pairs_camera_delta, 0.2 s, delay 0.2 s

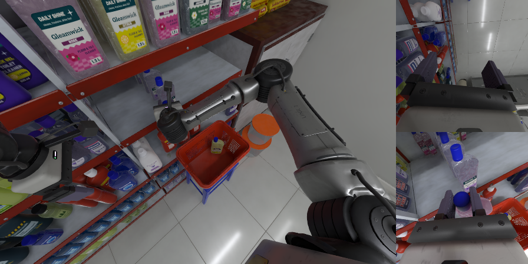R -125 -110 563, -29 -56 78, 95 -26 17, 32. L -274 94 334, 13 47 87, 44 76 -47, 94. Base. Camera 975, 0 -54 -84

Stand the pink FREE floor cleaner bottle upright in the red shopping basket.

R: position x=+77 y=+23 z=+64 rotation rx=+0.0 ry=+5.8 rz=+8.8 grip=-31 | L: position x=+0 y=+0 z=+0 | base forward=+0 left=+0 turn_left=+0.0
